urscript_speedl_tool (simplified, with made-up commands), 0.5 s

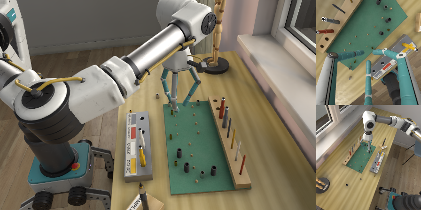R 25 504 584, -1 100 0, -97 -1 -26, 28, tips 0 -20 199, 18 10 199, -18 11 199. Base. Camera 1411, -5 65 76, 100 8 0

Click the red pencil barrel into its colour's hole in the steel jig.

speedl(in_tool([-0.042, -0.211, 0.032, -0.01, 0.00, 0.38]), a=5)
rq_move(214)
set_thumb([0.000, 0.000, 0.000])
set_index([0.000, 0.000, 0.000])
set_middle([0.000, 0.000, 0.000])
set_base([0.000, 0.000, 0.000])
